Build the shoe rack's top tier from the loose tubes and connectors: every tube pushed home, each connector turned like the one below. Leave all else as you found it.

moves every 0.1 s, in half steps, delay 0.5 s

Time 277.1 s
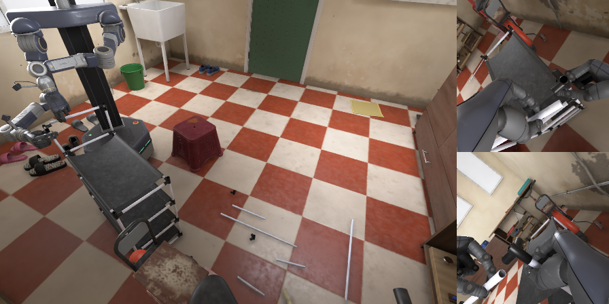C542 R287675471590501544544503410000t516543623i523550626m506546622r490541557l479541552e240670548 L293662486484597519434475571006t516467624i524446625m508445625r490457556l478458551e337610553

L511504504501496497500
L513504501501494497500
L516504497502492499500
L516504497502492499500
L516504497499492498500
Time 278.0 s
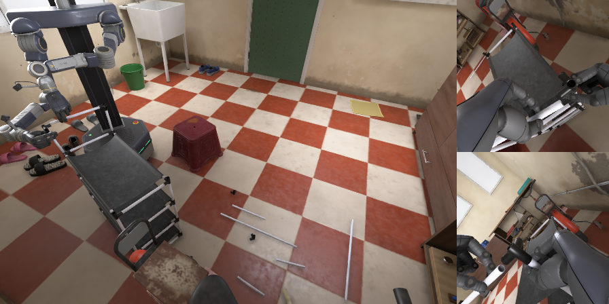C542 R286675470590502544544503410000t516543623i524549625m505544622r490543556l478542551e240670547 L295662485482597518431475568006t516467624i524446625m508445625r490457556l478458551e338609553

hold
L507504506
Ri494486493
R494496496 L504502505
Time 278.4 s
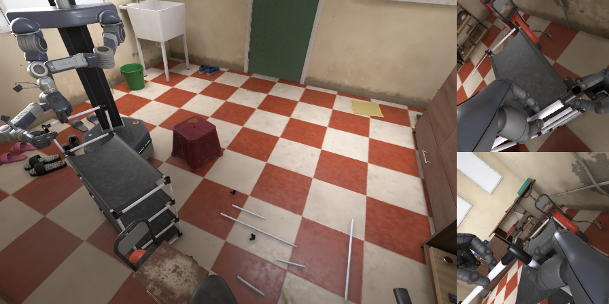C542 R286675470590502544544503410000t516543623i524549625m505543622r490543556l478542551e240670547 L297662483482597517429475566006t516467624i524445625m508445625r490457556l478458551e337609553

Ri494485493 Li497516493m497513493
R495498498t501525488i495483492 L504502505
hold
L504502505t502471487i494514494m500511495
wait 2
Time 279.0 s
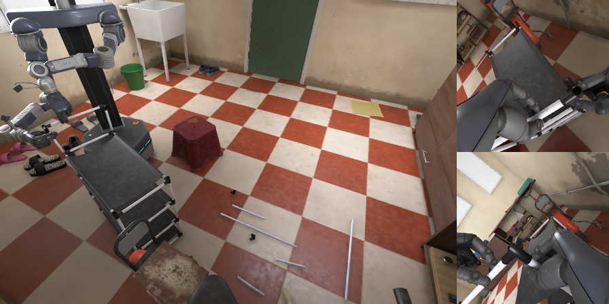C542 R286675470590502544544503410000t516544623i524549625m505543621r490543556l478542551e240670547 L297662483482597517428475565006t517467624i524445625m508445625r490457556l478458551e337609553

L504502505t501471488i494516493
hold
hold
L504500505t502472488i497518492m501512494
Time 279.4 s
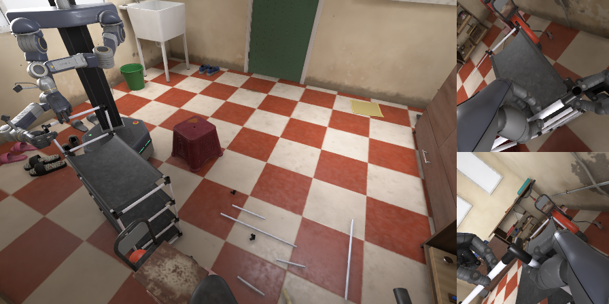C542 R286675470590502544544503410000t516544623i525549625m505543621r490543556l478542551e240670548 L297662483482597517428475565006t517467624i526446626m504445625r490457556l478458551e337609553

R497498499 L504500505502498499500
L502502504
Lt501472488i501520491
R498498501 L501500502
